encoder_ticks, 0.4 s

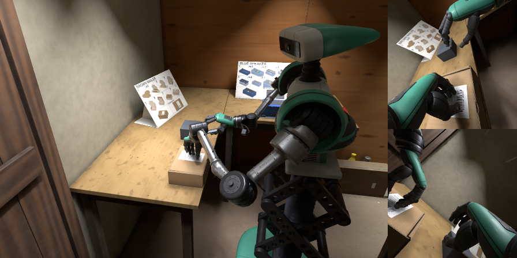R joints 34 71 -76 136 -45 -64 98, 439 -176 936, 72 0 -70, 69 13 71, 35, tips 15 22 124, 21 72 125, 4 72 125, -12 72 121, -28 74 109. L joints 45 29 -54 103 53 -66 -6, 459 -12 884, 1 0 -100, -48 87 -1, 20, tips 16 -29 124, 21 -64 125, 4 -65 125, -12 -66 122, -28 -67 110. Torso joints 291. Base. Camera 160 996 1572, 26 -85 -46, -96 -29 -1
2434,2851,1182,3593,1538,1322,3162,35,15,22,124,21,72,125,4,72,125,-12,72,121,-28,74,109,2555,2376,1437,3225,2650,1292,1978,20,16,-29,124,21,-64,125,4,-65,125,-12,-66,122,-28,-67,110,291,0,0,2048

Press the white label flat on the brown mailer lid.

2434,2851,1182,3594,1538,1322,3162,35,15,21,124,21,72,125,4,71,125,-12,71,122,-28,73,110,2570,2367,1443,3199,2663,1290,1962,21,14,-29,125,21,-65,125,3,-66,126,-12,-66,122,-28,-67,110,291,0,0,2048
